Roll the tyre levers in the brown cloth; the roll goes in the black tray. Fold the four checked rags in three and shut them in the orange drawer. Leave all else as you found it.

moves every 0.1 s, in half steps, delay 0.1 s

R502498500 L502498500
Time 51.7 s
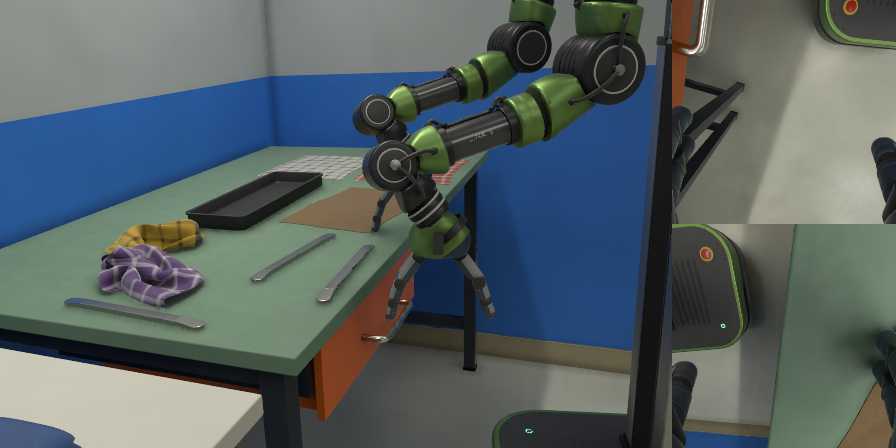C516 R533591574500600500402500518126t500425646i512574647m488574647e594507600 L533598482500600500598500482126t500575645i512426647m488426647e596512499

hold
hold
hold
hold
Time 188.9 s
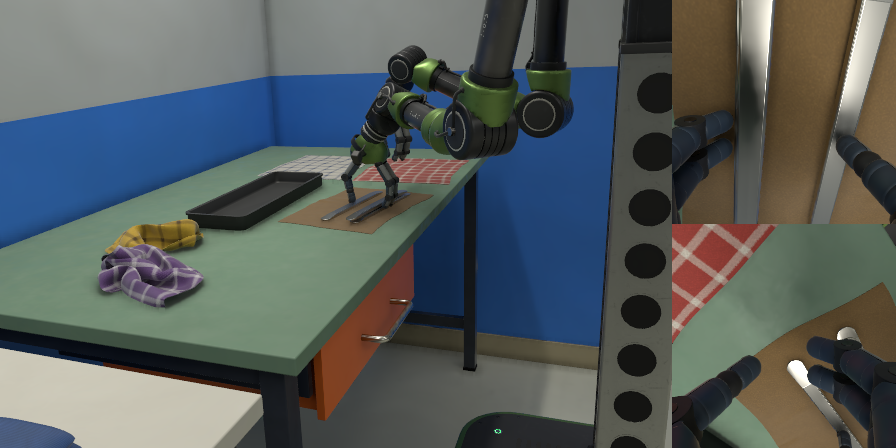C516 R532571665499600500550500413033t500474646i512525647m488524646e611542605 L515589622498600501414498551076t500546645i512454646m488453647e559537531

Lt500495500i500501500m500501500
Li500505500m500505500
Lt500497500i500506500m500506500
Lt500496500i500505500m500505500
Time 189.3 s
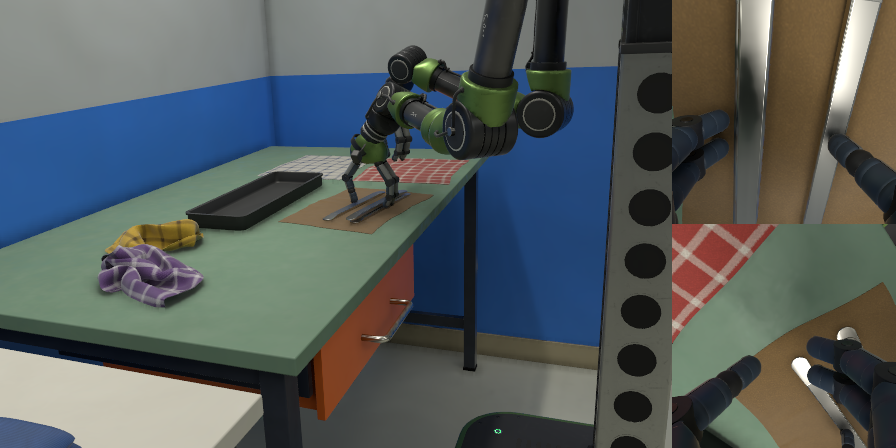C516 R532571665499600500550500413033t500474646i512525647m488524646e611542605 L515589622498600501414498551072t500542645i512453646m488452646e559537531

Lt500494500i500504500m500504500
Li500504500
Lt500494500m500503500
hold
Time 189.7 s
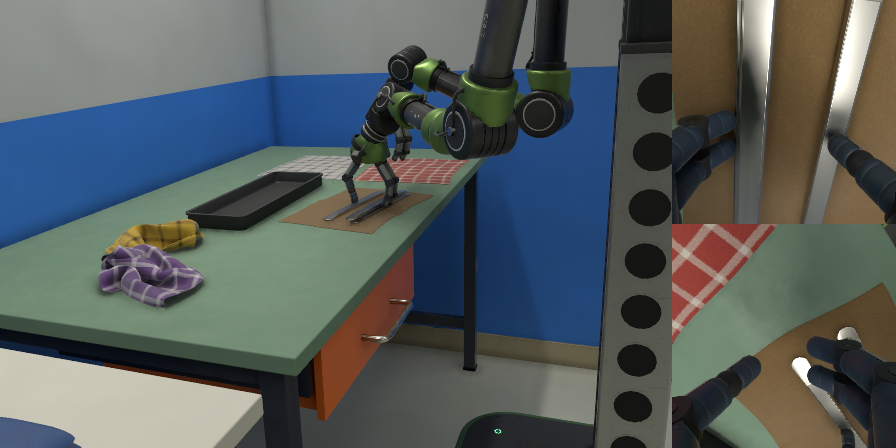C516 R532571665499600500550500413033t500474646i512525647m488524646e611542605 L515589622499600501414498551067t500541644i512457646m488457646e559537531

Li500503500
Lt500494501i500503500m500503500
hold
hold
Lt500494500i500503500
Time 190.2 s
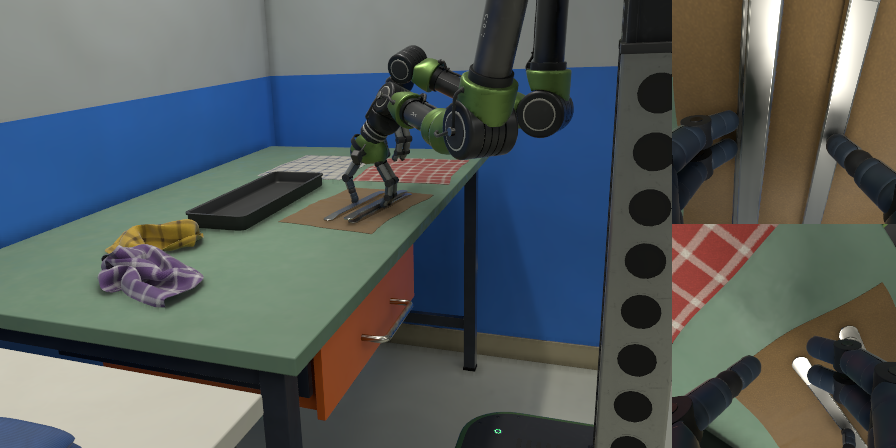C516 R532571665499600500550500413033t500474646i512525647m488524646e611542605 L515589622499600501414498551064t500540645i512459647m488458647e559537531

Lt500494500
Lt500494500m500503500
Lt500494500i500503500
hold
hold
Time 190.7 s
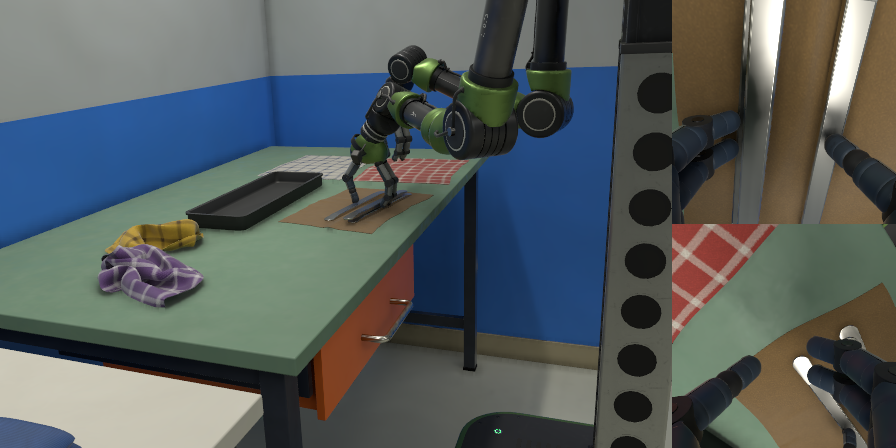C516 R532571665499600500550500413033t500474646i512525647m488524646e611542605 L515589622499600501414498551062t500539645i512460647m488459647e559537531

Lt500494500
Li500503500m500503500
hold
hold
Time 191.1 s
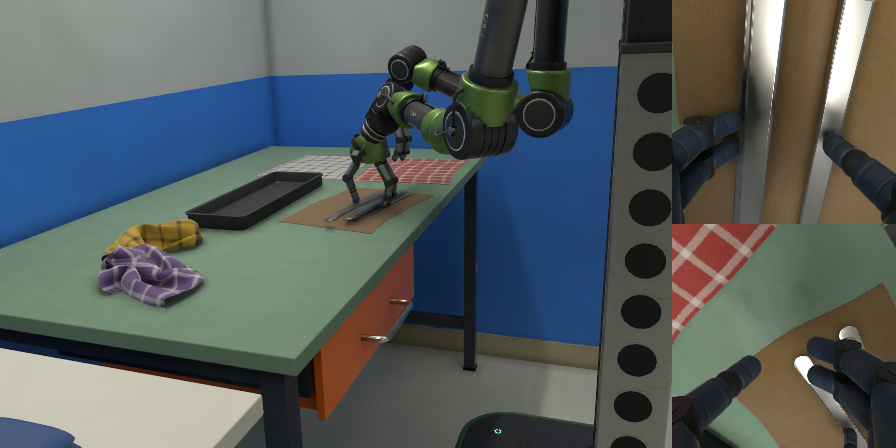C516 R532571665499600500550500413033t500474646i512525647m488524646e611542605 L515589622499600501414498551060t500537644i512461647m488460647e559537531

Li500503500m500503500
hold
Lt500495501
hold
Lt500494500
Li500503500
Lm500503500
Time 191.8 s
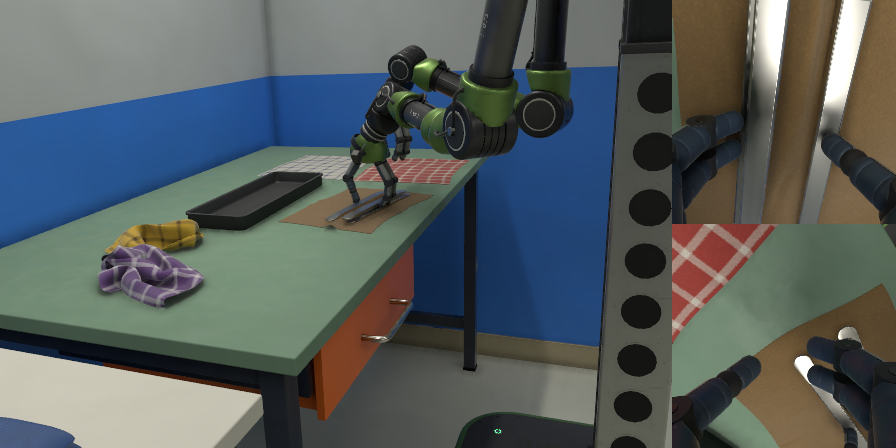C516 R532571665499600500550500413033t500474646i512525647m488524646e611542605 L515589622499600501414498551057t500536645i512462647m488461647e559537531

hold
Lt500495500i500503499
hold
Lm500503499
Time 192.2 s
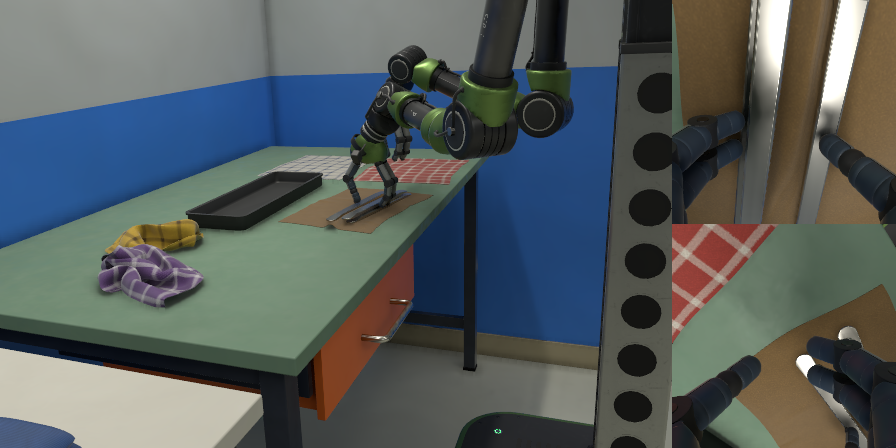C516 R532571665499600500550500413033t500474646i512525647m488524646e611542605 L515589622499600501414499551055t500535644i512463647m488462647e559537531

Li500502500
Lt500495500i500502500
Li500502500m500502500
hold
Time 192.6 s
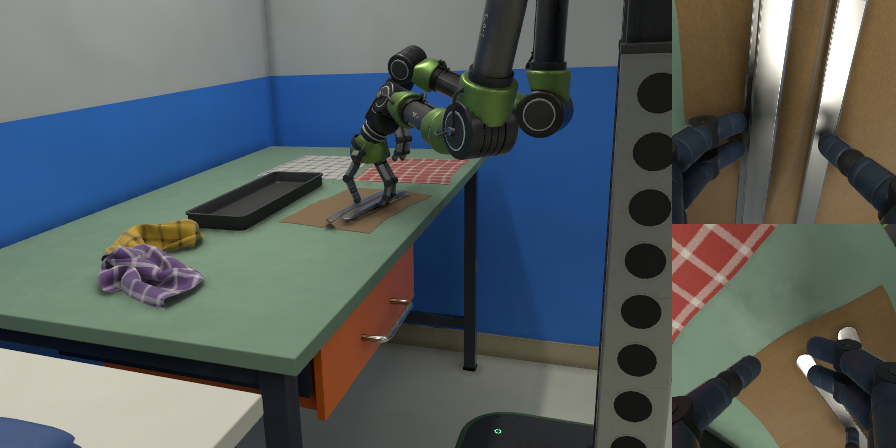C516 R532571665499600500550500413033t500474646i512525647m488524646e611542605 L515589622499600501414499551053t500534644i512465646m488463646e559537531

hold
Lm500502500
Li500502500
hold
hold
Li500502500m500502500
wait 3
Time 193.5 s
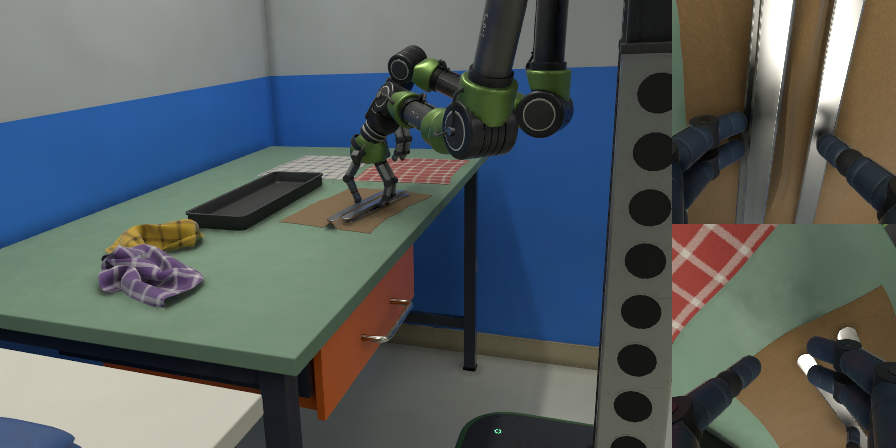C516 R532571665499600500550500413033t500474646i512525647m488524646e611542605 L515589622499600501414499551051t500533644i512465646m488464646e559537531

Li500502500m500502500
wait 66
L503508495
L503504495
L503498495t500496501m500502500
L503490495i500502500m500502500
L503484495t500496500i500503500m500503500
L501480496i500503500m500503500
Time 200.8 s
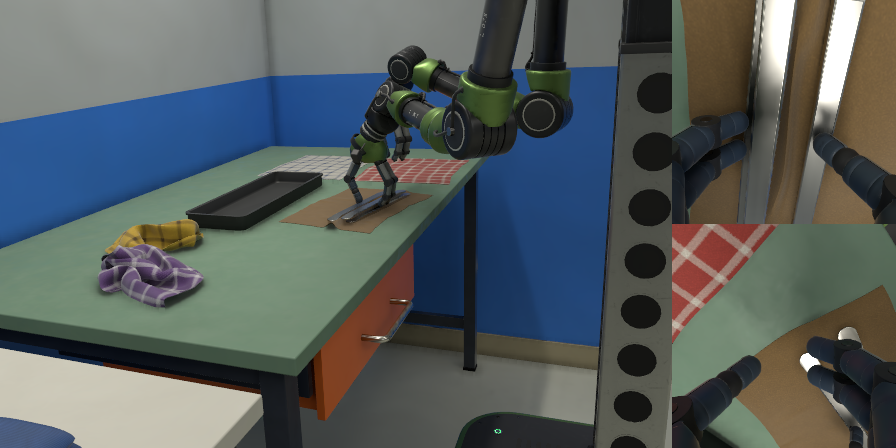C516 R532571665500600500550500413033t500474646i512525647m488524646e611542605 L515588621500600500414500551047t500530645i512466646m488465646e559537531

L501480498t500503500m500503500
L501482498t500504501
hold
hold
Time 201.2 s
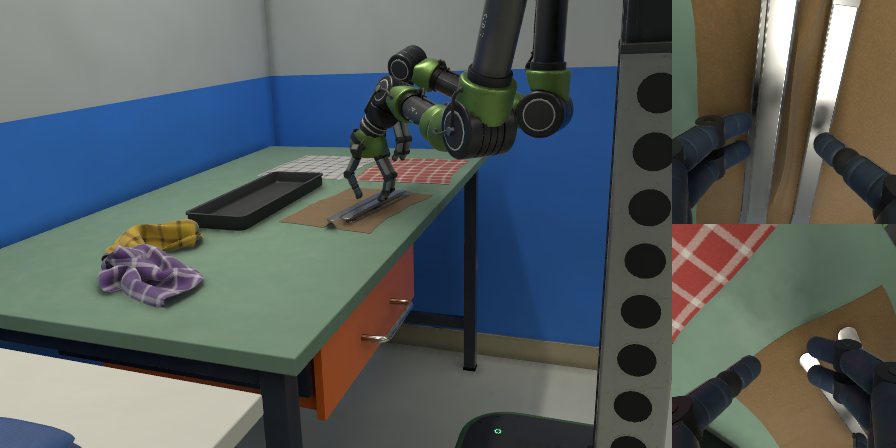C516 R532571665499600500550500413033t500474646i512525647m488524646e611542605 L515585621501600500414501551046t500531645i512469646m488468646e558537531

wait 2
R501498496t500502499i500498499 L500496492500498500500t500495500i500505500m500508500
R502500493t500507498i500494498m500496499 L499494486m500510500
R502500489t500502499i500498499m500499500 L495488472500494500500t500495500i500505500m500505500
R502500483500498500500t500506498i500495499m500495499 L494480458500492500500t500495500i500505500m500504500
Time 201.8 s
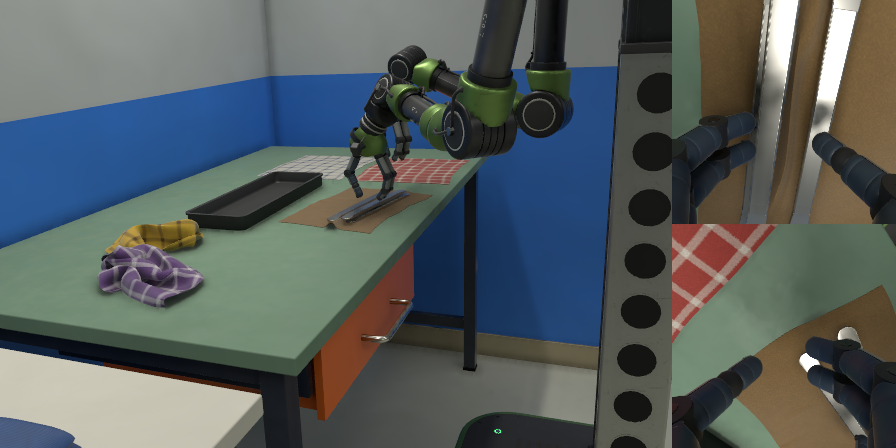C516 R532571665500600500550500413029t500477645i512523646m488524646e611542605 L515585620501600499413501550039t500529646i512472646m488474646e559537531

R503500477t500498501i500501501m500500501 L492472440500488500500t500496500i500505500
R503502470t500502500i500498500m500498500 L490468424500486498500t500495498i500504499m500504499
R503504462500496500500t500497502i500502501m500501501 L487470415500484498500t500499500i500502500m500501500
R503506454500494500500t500498501 L487476406500482498500t500495498i500503499m500503499
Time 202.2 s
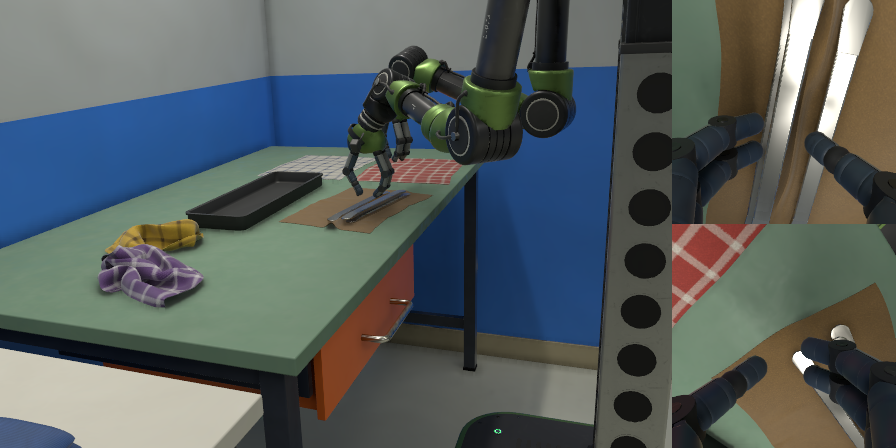C516 R533571662500600500551500414025t500479644i512521646m488521646e612542604 L513581612501600500411501545029t500523645i512477646m488478646e560539525

R503506444500492500500 L488486402498480500500t500502501i500499501m500499501
R505508435500492500500 L488492402498478500500t500501501i500500501
R503508429500490500500 L488498402498478500500
R505510429500490500500 L488500402500478500500
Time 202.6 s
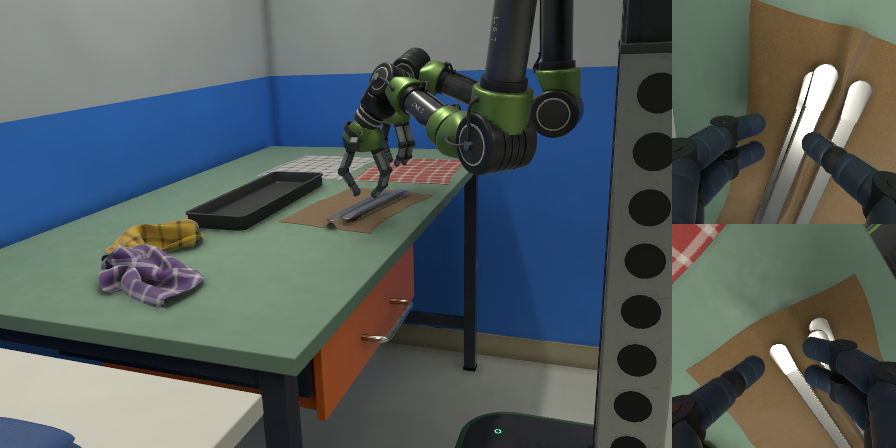C516 R533573654500600500554500416028t500477645i512522647m488522647e617541602 L511578597501600500406501535028t500523645i512478647m488478647e563541515

R503508429500490500500 L486502400500478500500
R505510429500490500500 L486502400500476500500
R503510427498490500500 L488502400498476500500
R505510427498490500500 L488502402498476500500
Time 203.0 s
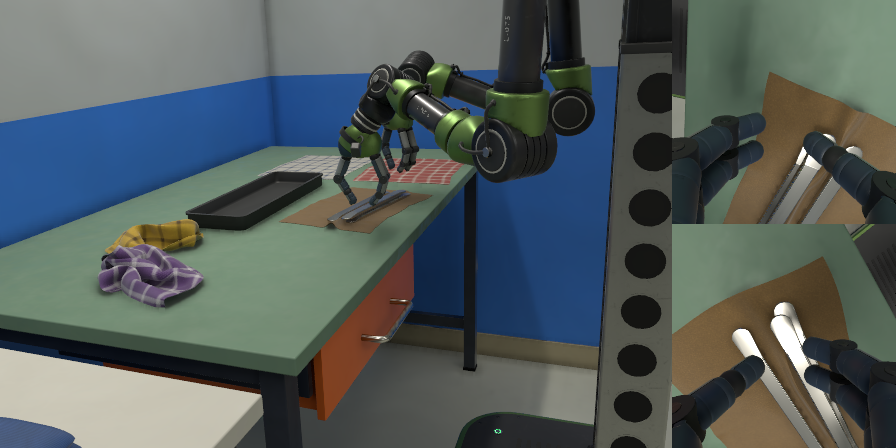C516 R533574641500600500559500419028t500477645i512522647m488522647e624541601 L509578579502600500402502521028t500523646i512478647m488478647e569542502

R503508427498490500500 L488502402498478500500
R505508429500490500500 L488502402498478500500
R505510429500490500500 L489502404498478500500
R504510431500490500500 L489502406498478500500
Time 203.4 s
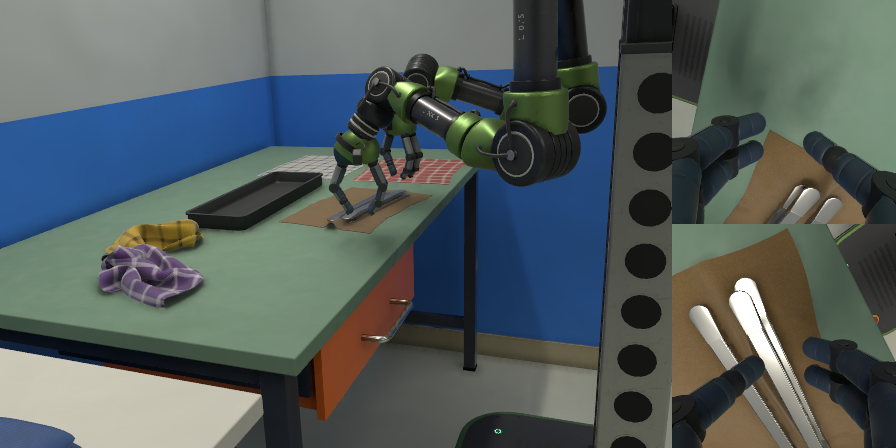C516 R534576630500600500563500422028t500477645i512522647m488522647e628540603 L507579565502600500401502510028t500523646i512478647m488478647e574541496

R504508439498490500500 L490502418500480500500
R504506450498492500500 L491502430500484500500
R503504462 L494502450500488500500
R502502475 L498500466498492500500
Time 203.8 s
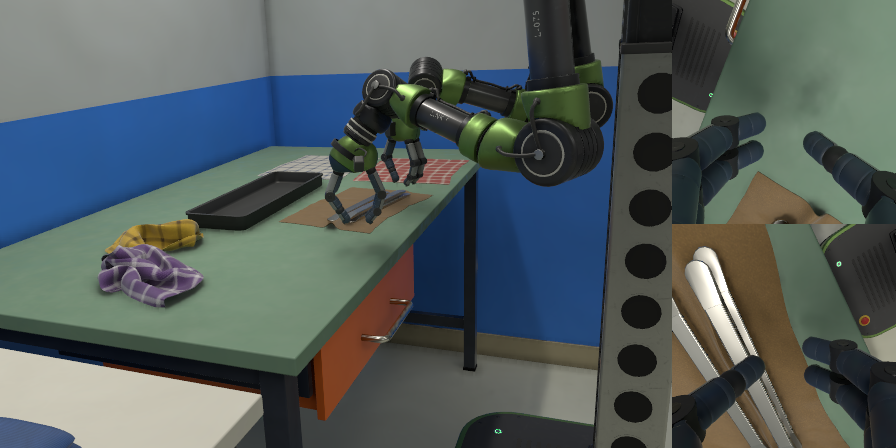C516 R534577620500600500567500426028t500477645i512522647m488522647e631539605 L505579551502600500400502499028t500523646i512478647m488478647e580540491

R501502485500498500500 L500500482
hold
L501500496
hold
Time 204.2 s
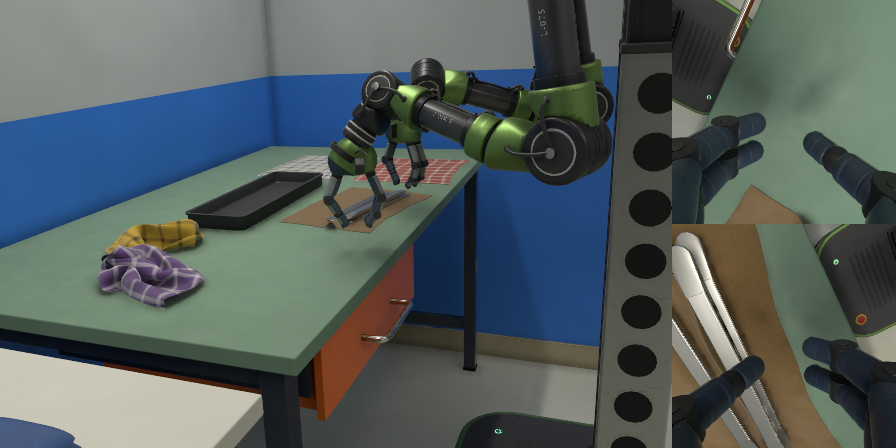C516 R534578617500600500568500427028t500477645i512522647m488522647e631539606 L504579547502600500400502495028t500523646i512478647m488478647e582540490

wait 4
L500500502
hold
hold
hold
L502498500 B500499499
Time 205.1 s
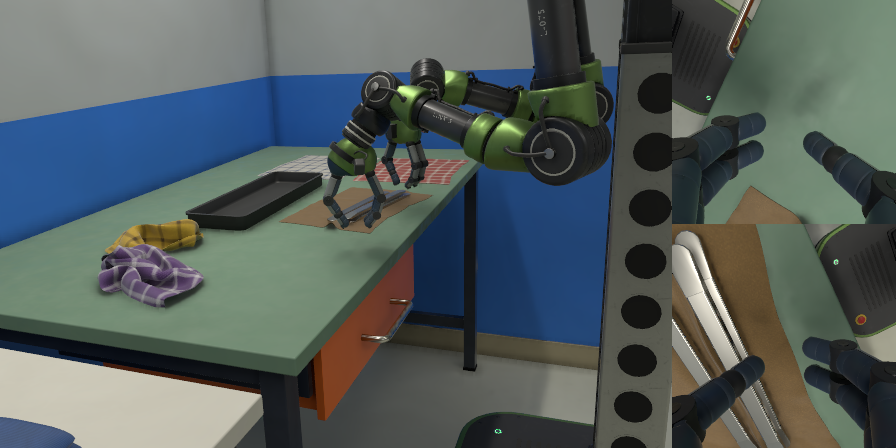C516 R534578617500600500568500427028t500477645i512522647m488522647e631539606 L504579547502600500400502495028t500523646i512478647m488478647e582540490

B503491490
B508476476
R501502504 B513463463
B514458457
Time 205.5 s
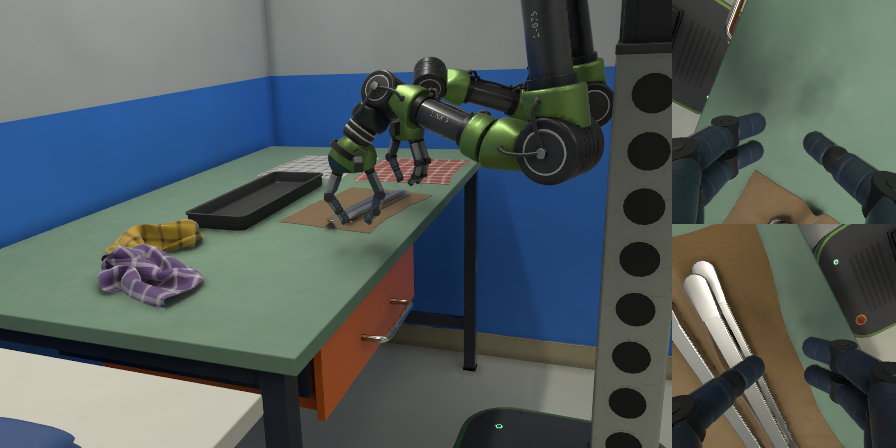C516 R539577629500600501564501423028t500477645i512522647m488522647e635539614 L505579561502600500400502501028t500523646i512478647m488478647e579540501

B513462461
B509474474
hold
R500492483
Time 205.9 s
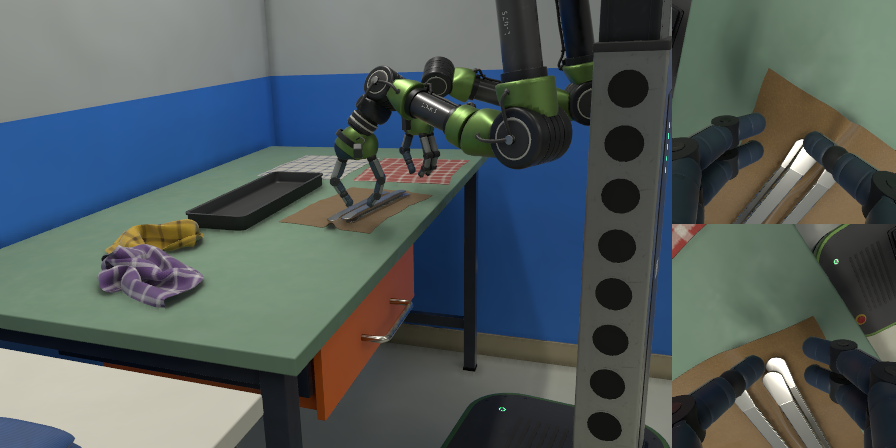C516 R547579650499600499557499418028t500477645i512522647m488522647e641539623 L508579585502600498400502509028t500523646i512478647m488478647e577540515

hold
hold
hold
hold
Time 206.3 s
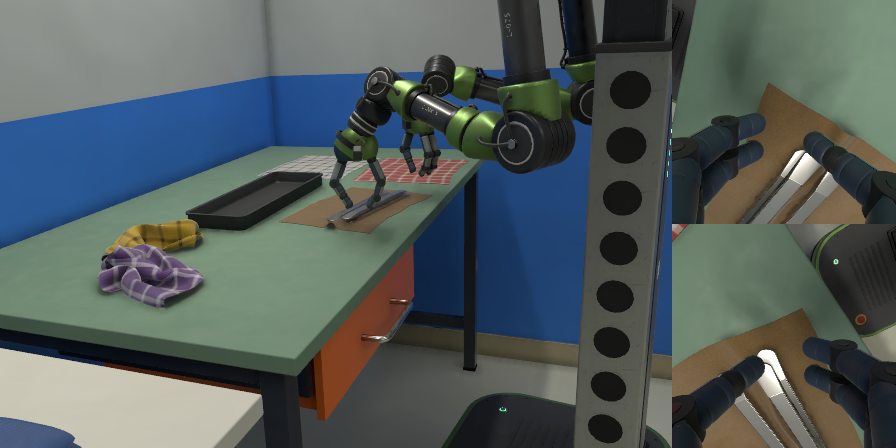C516 R547578646500600500557500418028t500477645i512522647m488522647e641539623 L507579581502600500400502509028t500523646i512478647m488478647e577540514

hold
hold
hold
hold
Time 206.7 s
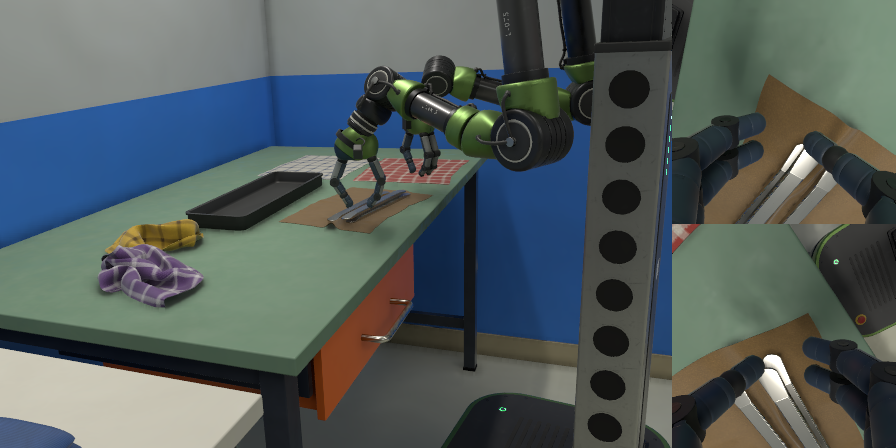C516 R547578647500600500557500418028t500477645i512522647m488522647e641539623 L507579582502600499400502509028t500523646i512478647m488478647e577540515

hold
hold
hold
E490500
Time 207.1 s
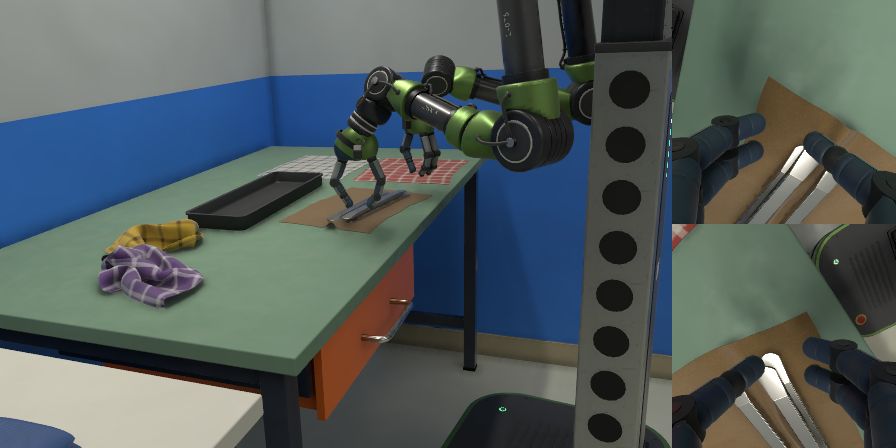C516 R547578647500600500557500418028t500477645i512522647m488522647e641539623 L507579582502600499400502509028t500523646i512478647m488478647e577540515

E474500
E462500
E467500
hold
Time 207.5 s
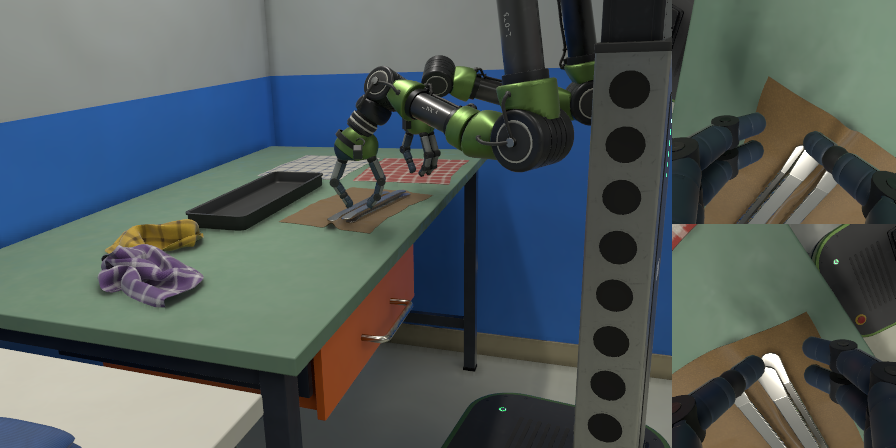C516 R547578647500600500557500418028t500477645i512522647m488522647e641539623 L507579582502600499400502509028t500523646i512478647m488478647e577540515

hold
hold
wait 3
R502502499 L502502499
R502506499 L502504499
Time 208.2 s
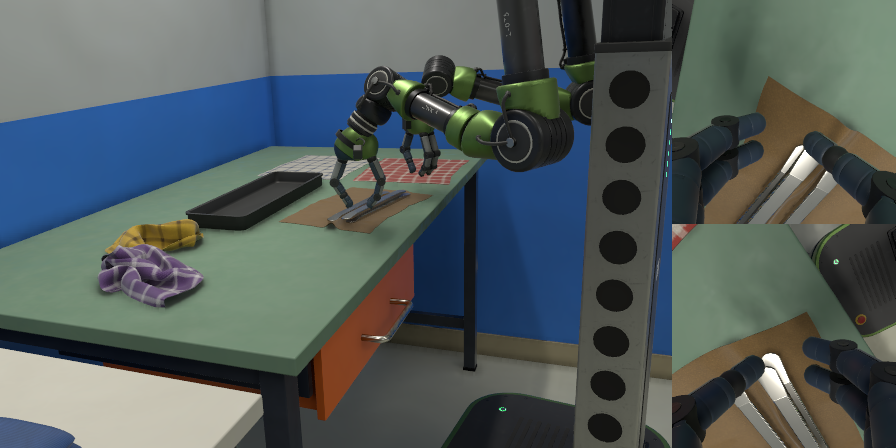C516 R547578647500600500557500418028t500477645i512522647m488522647e641539623 L507579582502600499400502509028t500523646i512478647m488478647e577540515

R502512499 L501510497
R502520496 L501516497
R502528496 L501524495501500502500
R503536494 L501530495
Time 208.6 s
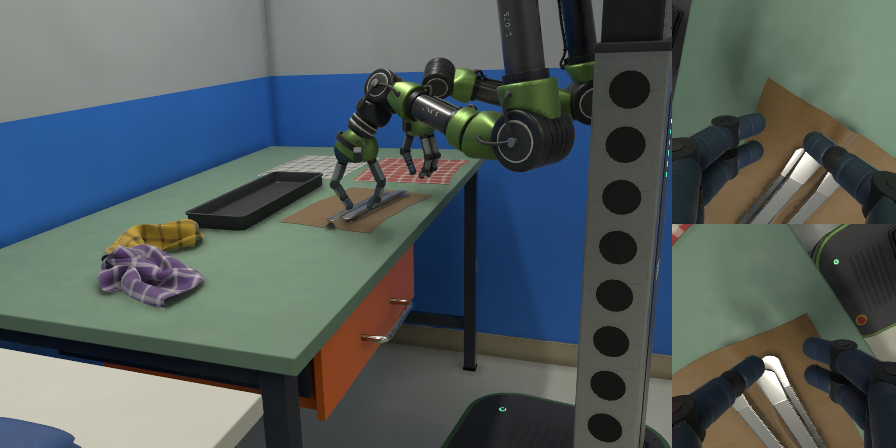C516 R547580647500600500557500418028t500477645i512522647m488522647e641539623 L507581582502600499400502509028t500523646i512478647m488478647e577540514

R503540494 L501536495
R503540494 L501536495501500502500
R504536495 L501532495
R502530496 L501526495502500503500
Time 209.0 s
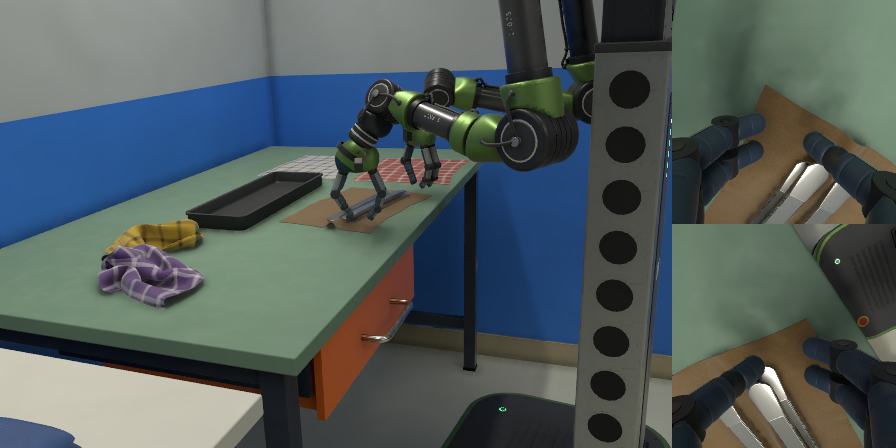C516 R547586646500600500557500418028t500477645i512522647m488522647e643539623 L507586581501600500400501509028t500523646i512478647m488478647e578539513

R502522496 L501518497
R501516497 L501512497
L502508499
R502504499
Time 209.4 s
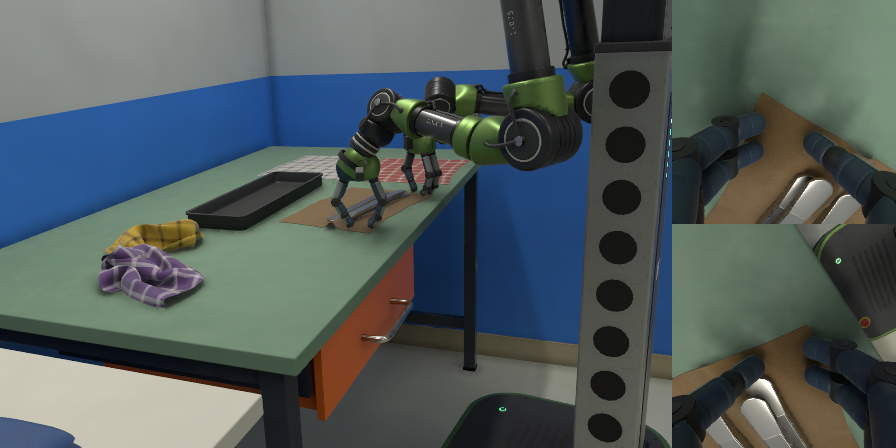C516 R547590645500600500557500418028t500477645i512522647m488522647e643539623 L507590580500600500400500509028t500523646i512478647m488478647e579539512

hold
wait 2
R502500499 L500500500
R502504499 L500502500
R502506499
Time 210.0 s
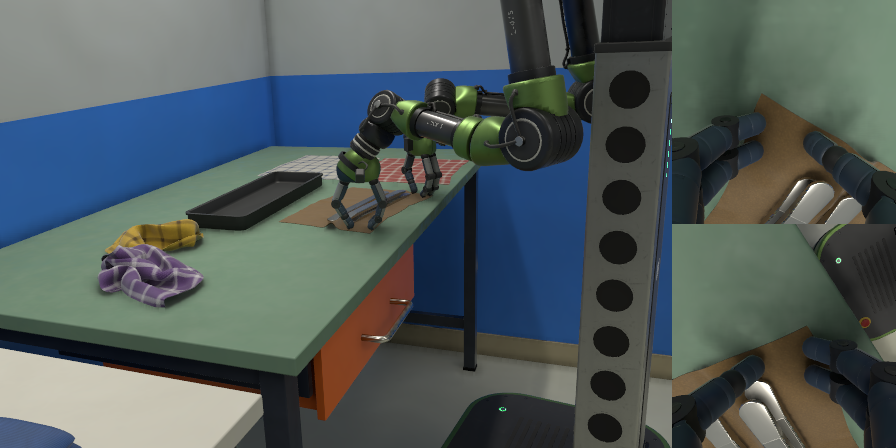C516 R547591645500600500557500418028t500477645i512522647m488522647e643539623 L507591581500600500400500509028t500523646i512478647m488478647e579539512

R502506499 L502502499
R502508499 L502502499
L502504499
R500506500
Li500499500
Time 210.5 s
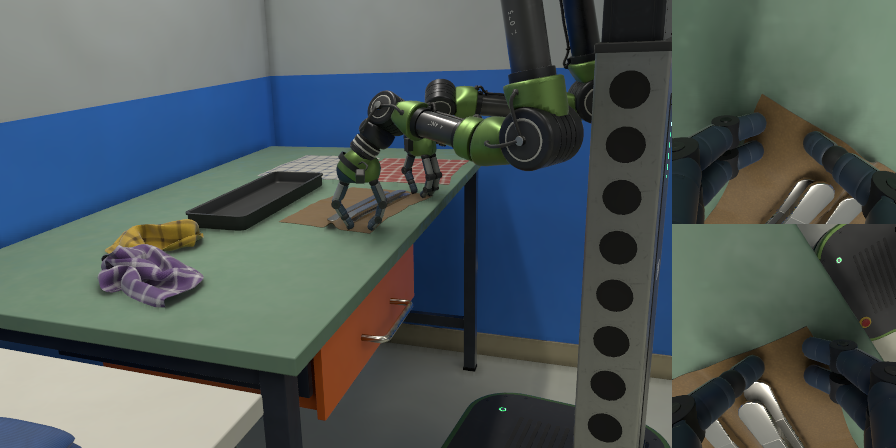C516 R547591645499600500557500418028t500477645i512522646m488522646e643539623 L507591580500600501400500509028t500523646i512479647m488478647e579539512

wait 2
Rt500505500i500496500m500495500 Lt500495500i500505500m500505500
hold
R502504499i500496500 Lt500495500i500505500m500505500
Rt500504500i500496500m500496500 Lt500495500i500505500m500505500
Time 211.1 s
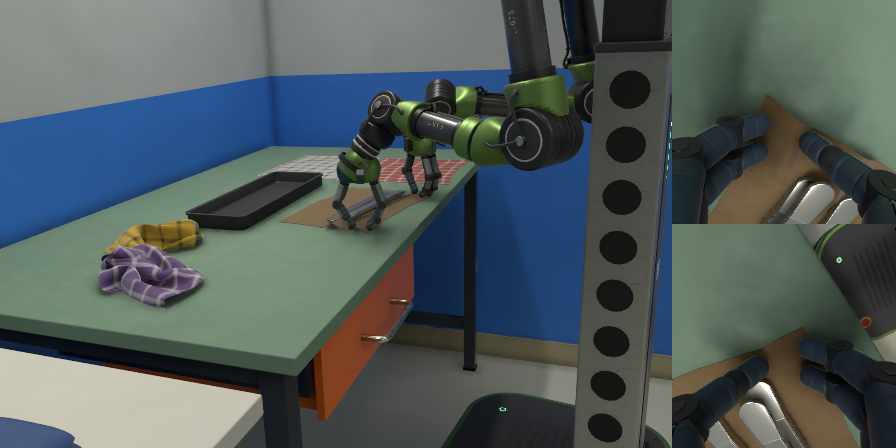C516 R547591645499600500557500418020t500481645i512519646m488518646e643539623 L507591580500600501400500509020t500519646i512482647m488482647e579539512

Rt500504500i500496500m500496500 Lt500495500i500505500m500505500
Rt500504500i500496500m500496500 Lt500495500i500505500m500505500
R503506501t500504500i500496500m500496500 Lt500495500i500505500m500505500
Rt500504500i500496500m500496500 Lt500495500i500505500m500505500
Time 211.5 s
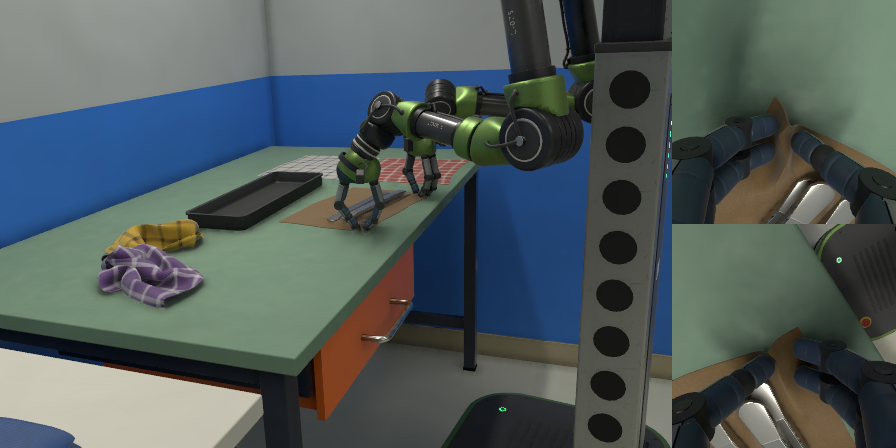C516 R547591645499600500557500418012t500485645i512515646m488514646e643539623 L507591580500600501400500509008t500513645i512488646m488487647e579539512

Rt500504500i500496500m500496500 L500504500t500495500i500505500m500505500
R503504501t500503501i500496501m500496501 Lt500495500i500505500m500505500
Rt500503501i500496501m500496501 Lt500495500i500505500m500506500
Rt500504500i500496500m500495500 Lt500495500i500505500m500506500
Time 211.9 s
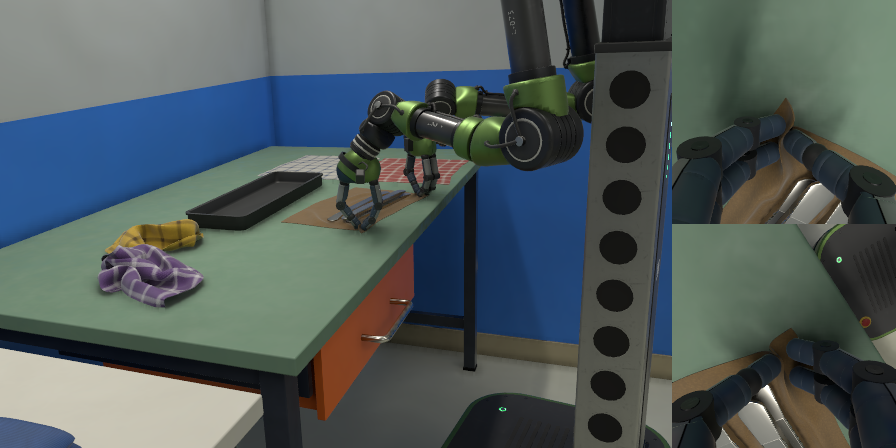C516 R547591645499600500557500418004t500489645i512510647m488510647e643539623 L507591581500600501400500509000t500508646i512493647m488491647e579539512

R501506502t500505500i500495500m500494500 Lt500500499i500506499m500502499
Rt500505500i500495500m500494500 Lt500497499i500503499m500504499
Rt500505500i500495500m500494500 L501504497t500487494i500510495m500512495
Rt500501499i500493499m500499499 Lt500477488i500517491m500519491
